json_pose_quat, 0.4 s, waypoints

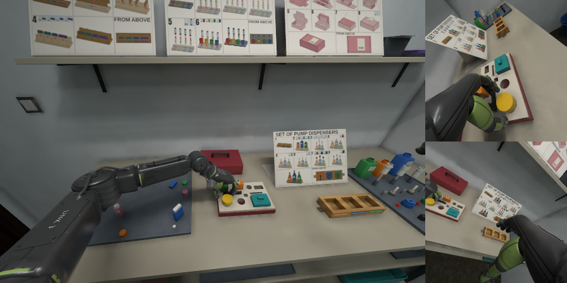R 333 -337 463, -1 0 -100, 100 0 -1, 96, tips 15 -12 123, 21 106 124, 4 106 125, -13 107 122, -28 104 102. L 541 31 87, -2 -4 -100, -47 88 -2, 54, tips 15 -12 124, 24 -81 125, 6 -81 125, -10 -40 66, -21 -39 60. Base. Head 10 30. Camera 112 13 605, 85 15 -51, 17 -99 0
{"right": {"position": [0.333, -0.337, 0.463], "rotation": [0.003, -0.707, -0.707, 0.003], "gripper": 0.096, "thumb": [0.015, -0.012, 0.123], "index": [0.021, 0.106, 0.124], "middle": [0.004, 0.106, 0.125], "ring": [-0.013, 0.107, 0.122], "little": [-0.028, 0.104, 0.102]}, "left": {"position": [0.541, 0.031, 0.087], "rotation": [0.016, 0.240, -0.971, 0.016], "gripper": 0.054, "thumb": [0.015, -0.012, 0.124], "index": [0.024, -0.081, 0.125], "middle": [0.006, -0.081, 0.125], "ring": [-0.010, -0.040, 0.066], "little": [-0.021, -0.039, 0.060]}, "base": [0.000, 0.000, 0.000], "head": [0.171, 0.528]}

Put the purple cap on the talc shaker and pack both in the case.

{"right": {"position": [0.333, -0.336, 0.464], "rotation": [0.003, -0.707, -0.707, 0.004]}, "left": {"position": [0.566, 0.122, 0.097], "rotation": [0.013, 0.376, -0.927, 0.013], "gripper": 0.044, "thumb": [0.015, -0.018, 0.124], "index": [0.024, -0.075, 0.125], "middle": [0.006, -0.076, 0.125], "ring": [-0.010, -0.040, 0.065]}}
